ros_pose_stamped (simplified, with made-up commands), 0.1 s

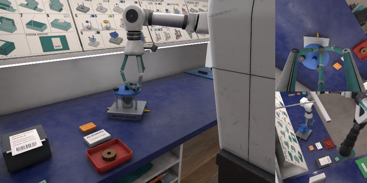R 567 -181 143, 0 0 -100, -30 96 0, 21, tips 0 -16 199, 16 9 199, -14 9 199. Base. Camera -56 272 408, 75 -56 -35, -60 -80 -2
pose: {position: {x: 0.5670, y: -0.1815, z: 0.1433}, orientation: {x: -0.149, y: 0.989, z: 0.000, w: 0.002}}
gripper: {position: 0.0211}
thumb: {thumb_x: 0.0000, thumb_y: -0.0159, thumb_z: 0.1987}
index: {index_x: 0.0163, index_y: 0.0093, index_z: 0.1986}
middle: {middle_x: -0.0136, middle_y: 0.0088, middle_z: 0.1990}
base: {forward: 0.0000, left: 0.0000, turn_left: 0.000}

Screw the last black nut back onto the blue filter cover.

pose: {position: {x: 0.5677, y: -0.1836, z: 0.1421}, orientation: {x: 0.177, y: 0.984, z: 0.000, w: 0.002}}
gripper: {position: 0.0065}
thumb: {thumb_x: 0.0000, thumb_y: -0.0047, thumb_z: 0.1955}
index: {index_x: -0.0015, index_y: 0.0002, index_z: 0.1924}
middle: {middle_x: 0.0015, middle_y: -0.0011, middle_z: 0.1928}
base: {forward: -0.0001, left: 0.0001, turn_left: 0.000}
